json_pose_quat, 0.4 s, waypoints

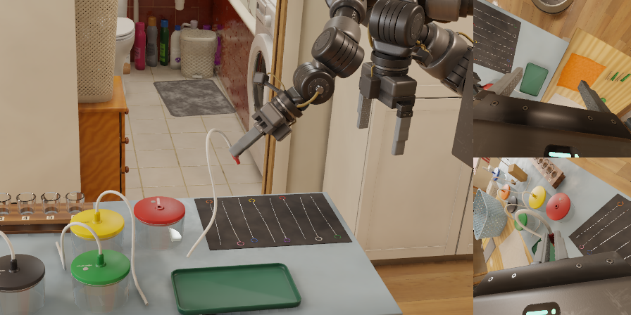R 716 -132 221, 71 -12 -69, -54 -72 -43, 10. L 548 122 346, 0 0 -100, 0 100 0, 110. Camera 1303 1220 904, -36 -83 -43, -93 37 6
{"right": {"position": [0.716, -0.132, 0.221], "rotation": [0.091, -0.846, 0.359, -0.383], "gripper": 0.010}, "left": {"position": [0.548, 0.122, 0.346], "rotation": [0.000, 0.000, 1.000, 0.000], "gripper": 0.110}}

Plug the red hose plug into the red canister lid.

{"right": {"position": [0.783, -0.168, 0.255], "rotation": [0.078, -0.845, 0.162, -0.503], "gripper": 0.000}, "left": {"position": [0.547, 0.122, 0.346]}}
